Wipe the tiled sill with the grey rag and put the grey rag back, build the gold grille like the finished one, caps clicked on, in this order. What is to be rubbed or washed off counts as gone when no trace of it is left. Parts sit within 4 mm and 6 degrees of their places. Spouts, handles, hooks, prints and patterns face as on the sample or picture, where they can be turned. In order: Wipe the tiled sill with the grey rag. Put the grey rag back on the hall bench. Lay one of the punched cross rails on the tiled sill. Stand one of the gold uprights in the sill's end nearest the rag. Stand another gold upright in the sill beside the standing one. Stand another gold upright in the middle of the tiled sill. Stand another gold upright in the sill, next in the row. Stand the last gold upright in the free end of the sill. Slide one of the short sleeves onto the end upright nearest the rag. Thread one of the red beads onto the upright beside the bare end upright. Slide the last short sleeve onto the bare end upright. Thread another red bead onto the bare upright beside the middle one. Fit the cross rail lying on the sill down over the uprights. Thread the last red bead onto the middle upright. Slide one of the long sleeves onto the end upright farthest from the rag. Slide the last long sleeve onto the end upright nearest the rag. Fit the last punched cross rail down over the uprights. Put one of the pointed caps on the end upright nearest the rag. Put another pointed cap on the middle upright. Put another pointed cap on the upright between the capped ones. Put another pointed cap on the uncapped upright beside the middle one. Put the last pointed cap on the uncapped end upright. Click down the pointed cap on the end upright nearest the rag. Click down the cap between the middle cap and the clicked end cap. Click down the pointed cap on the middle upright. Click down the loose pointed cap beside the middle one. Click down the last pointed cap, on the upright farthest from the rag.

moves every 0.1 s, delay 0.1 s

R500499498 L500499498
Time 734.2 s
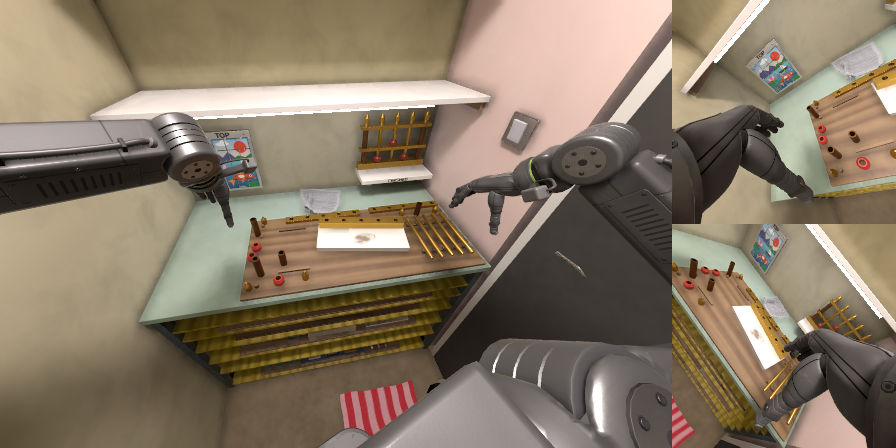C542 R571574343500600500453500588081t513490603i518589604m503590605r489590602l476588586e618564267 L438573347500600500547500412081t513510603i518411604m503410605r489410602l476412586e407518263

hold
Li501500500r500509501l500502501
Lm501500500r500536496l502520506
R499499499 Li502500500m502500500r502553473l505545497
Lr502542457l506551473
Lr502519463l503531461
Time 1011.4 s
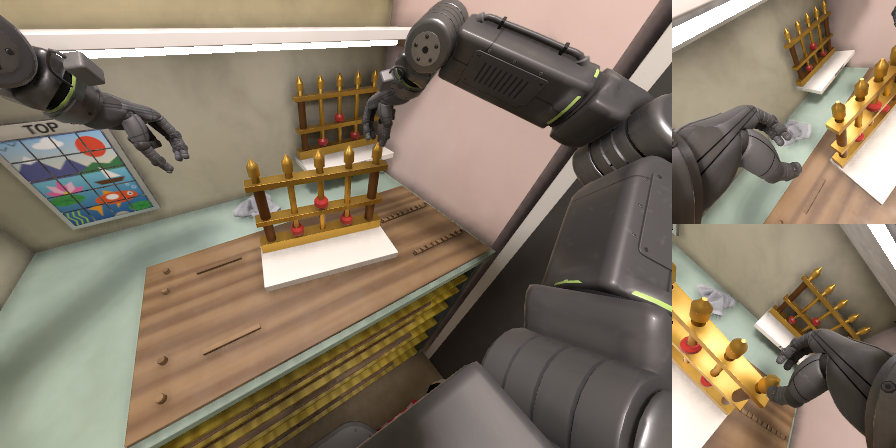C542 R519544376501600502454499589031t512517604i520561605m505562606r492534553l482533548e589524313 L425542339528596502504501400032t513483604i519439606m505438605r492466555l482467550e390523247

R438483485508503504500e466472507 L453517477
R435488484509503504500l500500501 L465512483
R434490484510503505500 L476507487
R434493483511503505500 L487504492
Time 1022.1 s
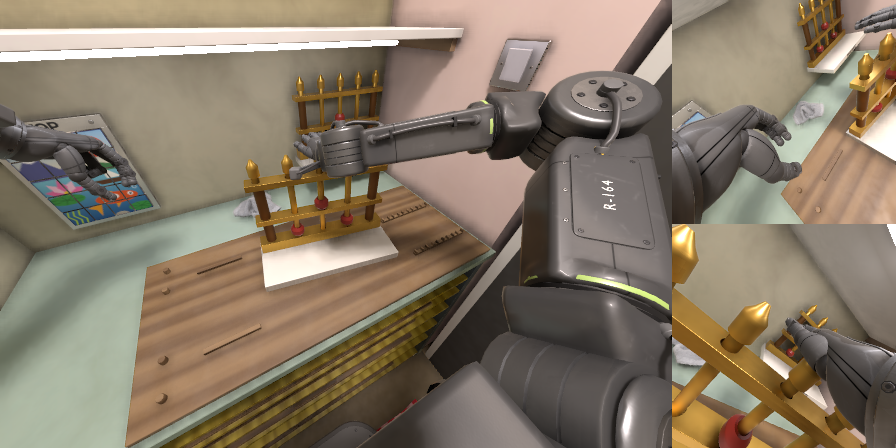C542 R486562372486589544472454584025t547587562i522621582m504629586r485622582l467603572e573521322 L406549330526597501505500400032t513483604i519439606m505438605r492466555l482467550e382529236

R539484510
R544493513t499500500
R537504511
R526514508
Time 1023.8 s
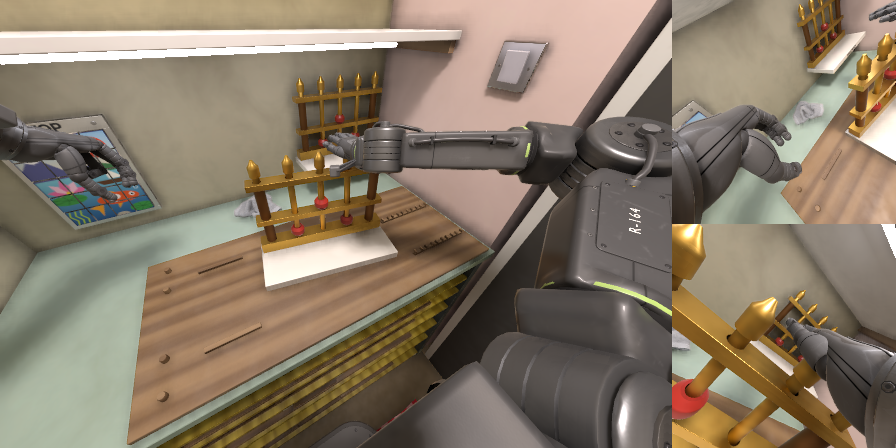C542 R502564379486589544472454584025t546587562i522621582m504629586r485622582l467603572e588532319 L406549331526597502505500400032t513483604i519439606m505438605r492466555l482467550e382530237

R502506502t498501500
R502500500t497501500
R502491500
R504482500
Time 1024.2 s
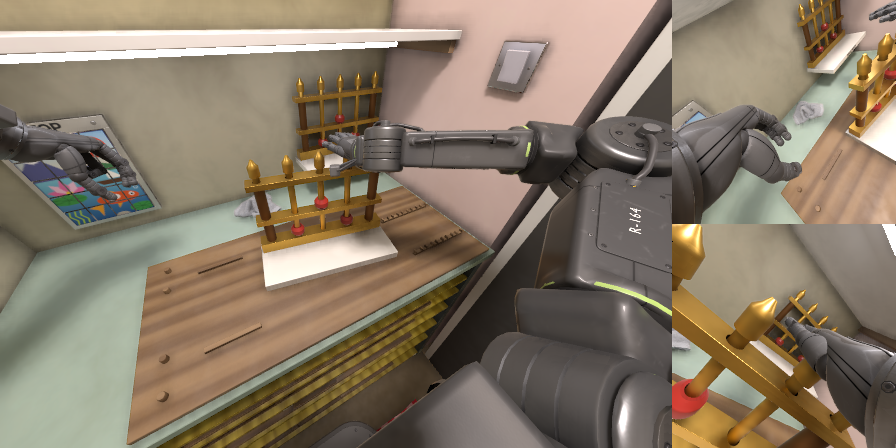C542 R502564379486589544472454584025t548587562i522621582m504629586r485622582l467603572e588532318 L406549331526597502505500400032t513483604i519439606m505438605r492466555l482467550e382529237

R515477503t498500501
R528477505t500500501
R539485509t501500500
R543494512
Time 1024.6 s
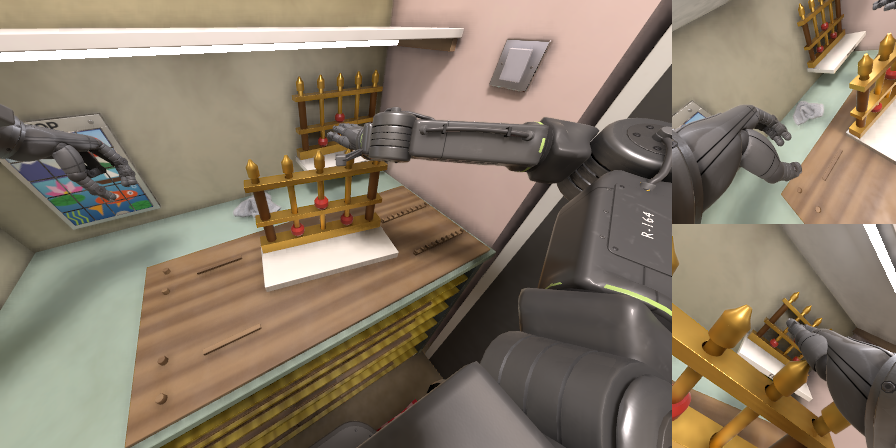C542 R506559379486588544472453584025t545587563i522621582m504629586r485622582l467603572e591532315 L406549330526597502505500400032t513483604i519439606m505438605r492466555l482467550e382529236

R536505511t501500499
R525513507
R514517503
R506517500
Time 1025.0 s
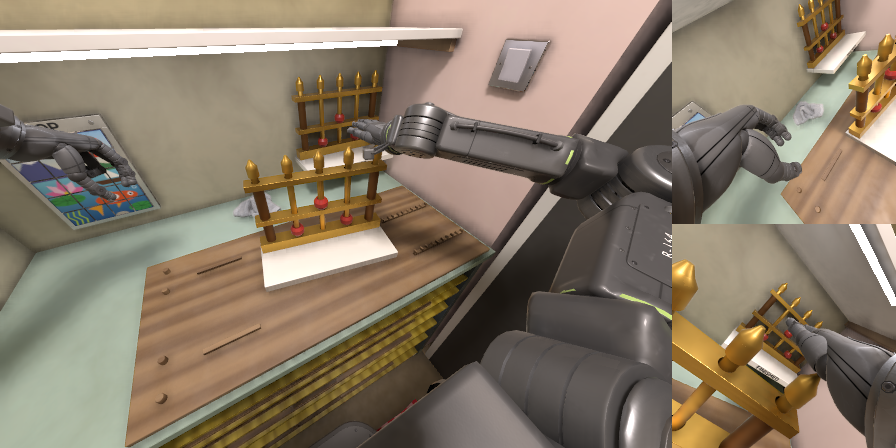C542 R516558383485588545472453584025t547587562i522621582m504629586r485622582l467603572e598538310 L406549330526597502505500400032t513483604i519439606m505438605r492466555l482467550e382529236

R502515500
R500514500
R500513501
R500513501t499500500
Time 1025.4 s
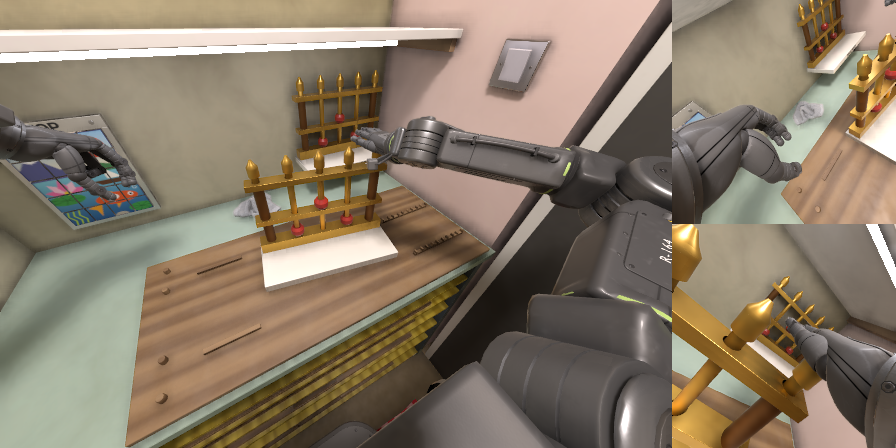C542 R519564383486588545472453584025t547587562i522621582m504629586r485622582l467603572e600541309 L406549330526597502505500400032t513483604i519439606m505438605r492466555l482467550e382529236

R500513502
hold
Rt499500501
Rt500500501
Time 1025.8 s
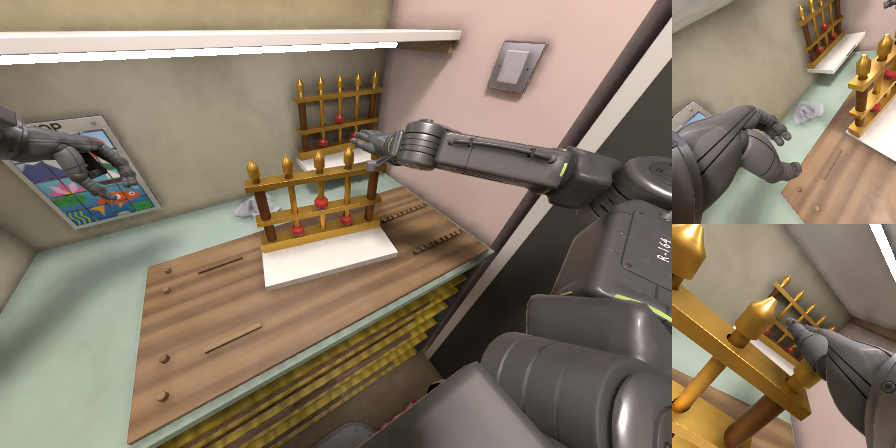C542 R519564384486588544472453584025t546587562i522621582m504629586r485622582l467603572e599541311 L406549331526597502505501400032t513483604i519439606m505438605r492466555l482467550e382530237

hold
hold
R502507502
R502503501t500500499
R502496500
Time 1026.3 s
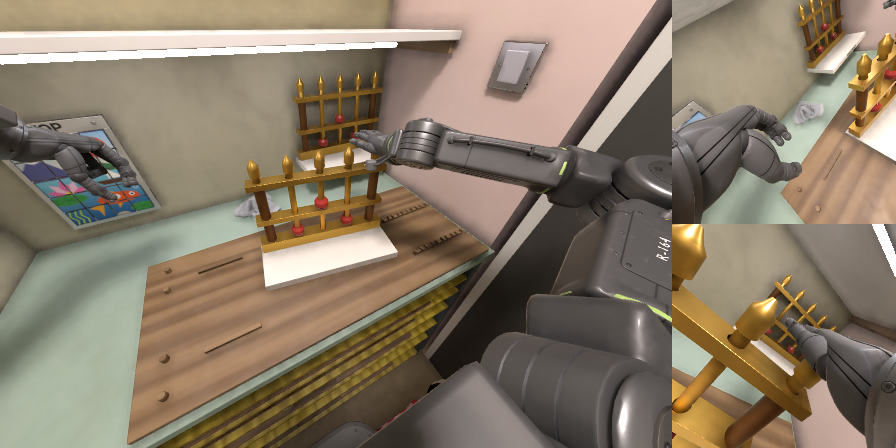C542 R518564384486589544472454584025t547587563i522621582m504629586r485622582l467603572e599541311 L406549331526597502505500400032t513483604i519439606m505438605r492466555l482467550e382530237

R502489499t499501500
R502478497
R503469493
R504467488
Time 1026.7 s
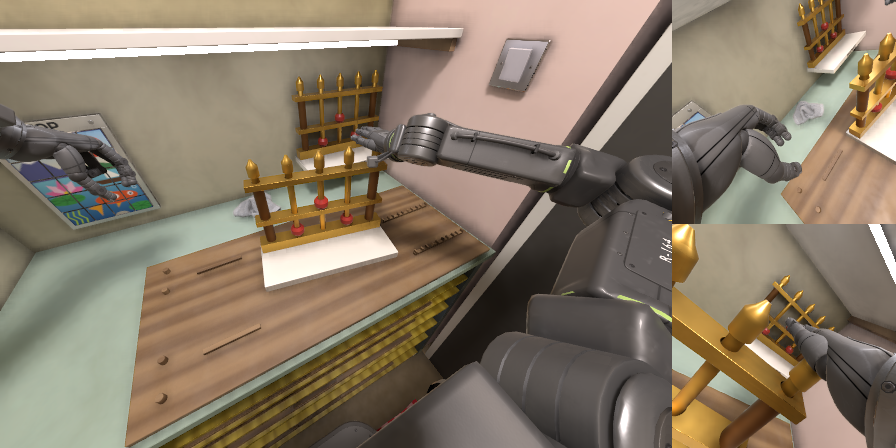C542 R519562383486589544472454584025t547587562i522621582m504629586r485622582l467603572e599540309 L406549330526597501505500400032t513483604i519439606m505438605r492466555l482467550e382529236

R506471486
R506478488
R505485491
R503491494
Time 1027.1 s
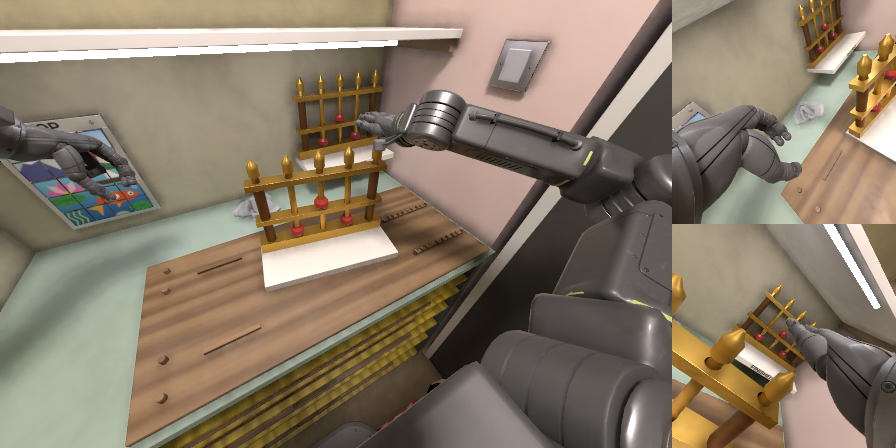C542 R521552380486588545472453584025t546587562i522621582m504629586r485622582l467603572e601540308 L406549330526597502505500400032t513483604i519439606m505438605r492466555l482467550e382529236

hold
hold
hold
hold
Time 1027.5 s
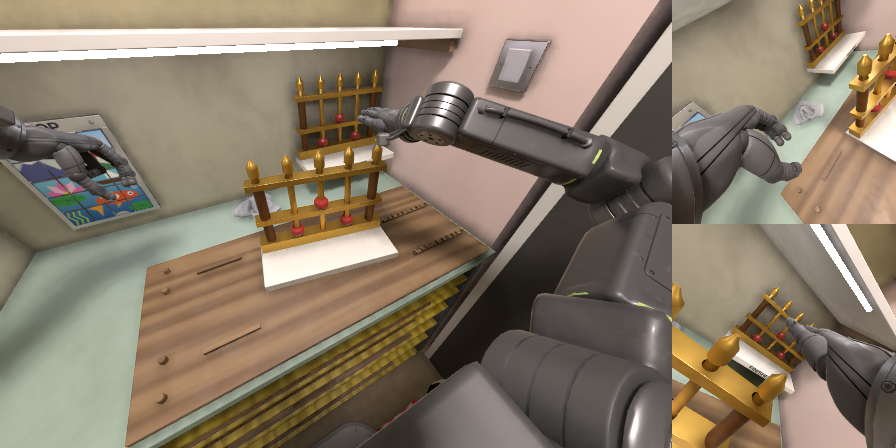C542 R521550379486588545472453584025t546588562i522621582m504629586r485622582l467603572e601540307 L406549330526597502505500400032t513483604i519439606m505438605r492466555l482467550e382529236

hold
hold
R499499498
R498499498
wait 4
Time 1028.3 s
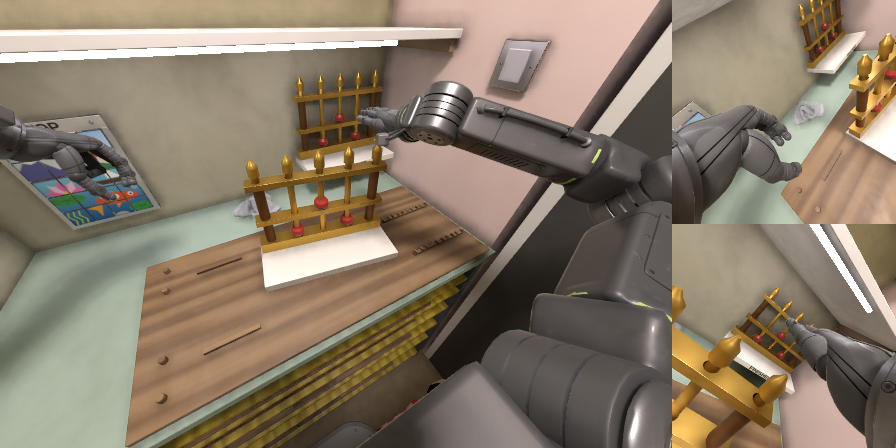C542 R521550379486588545472453584025t546588562i522621582m504629586r485622582l467603572e601540308 L406549330526597502505500400032t513483604i519439606m505438605r492466555l482467550e382529236

hold
hold
hold
hold
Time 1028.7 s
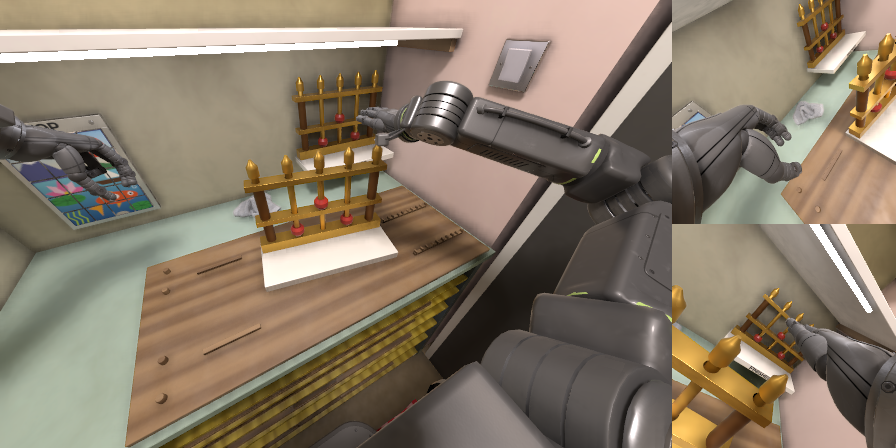C542 R521550379486588545472453584025t546588562i522621582m504629586r485622582l467603572e601540308 L406549330526597502505500400032t513483604i519439606m505438605r492466555l482467550e382529236

hold
hold
hold
hold
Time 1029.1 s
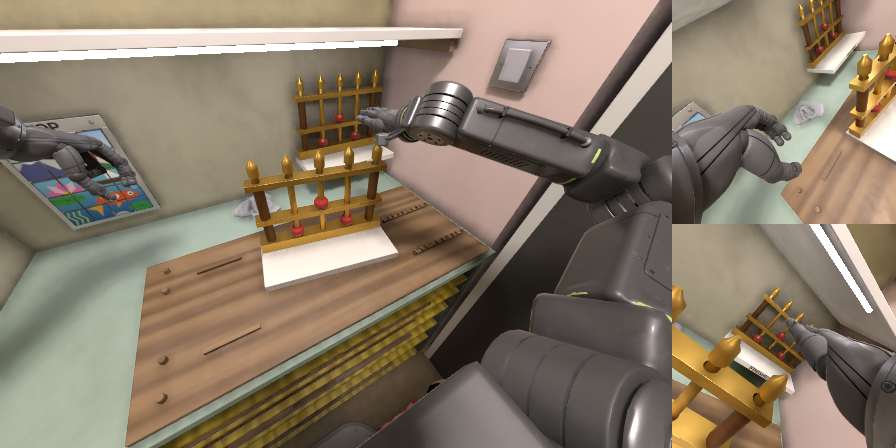C542 R521550379486588545472453584025t546588562i522621582m504629586r485622582l467603572e601540308 L406549330526597502505500400032t513483604i519439606m505438605r492466555l482467550e382529236

done
